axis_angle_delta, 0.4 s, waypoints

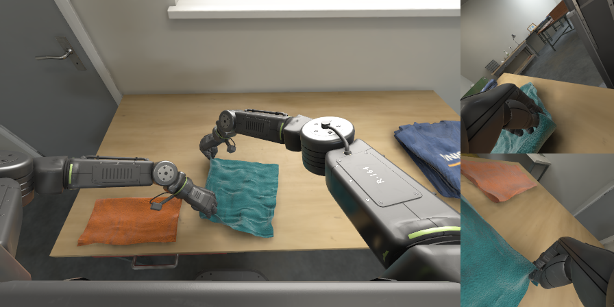R 545 74 837, -1 -9 -100, 3 100 -9, 0, tips 13 37 104, 18 43 106, 3 37 105, -10 38 102, -24 73 92. L 325 72 837, -7 -17 -98, 36 91 -18, 0, tips 10 -39 104, 19 -43 106, 3 -42 107, -11 -38 102, -24 -40 92. Base. Head 0 54. Camera 127 2 1448, 58 0 -82, 0 -100 0

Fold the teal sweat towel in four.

right position: 0.0 -0.2 0.0; thumb: 0.5 3.2 -2.1; index: -0.3 -2.2 -1.1; middle: 0.2 -1.0 -0.6; little: 0.0 0.0 0.0
left position: 0.0 -0.1 0.0; thumb: 0.8 -3.7 -2.2; index: -0.4 2.3 -1.2; middle: 0.1 1.3 -0.8; ring: 0.0 0.0 0.0; little: 0.0 0.0 0.0
base: 0.0 0.0 0.0
